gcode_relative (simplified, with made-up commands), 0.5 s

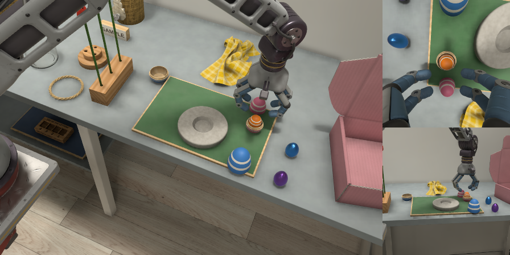R 769 -478 62, -1 1 -100, -16 99 1, 51, tips 18 -33 132, 18 34 133, -18 33 134, -18 -33 133. Base. Camera 96 -550 767, 59 23 -78, 41 -91 4

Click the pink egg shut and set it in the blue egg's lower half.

G91 G1 X54.9 Y7.9 Z5.3 A0.1 B-0.5 C-7.6 S52.9
M100 (thumb) 0.0 -1.0 1.5
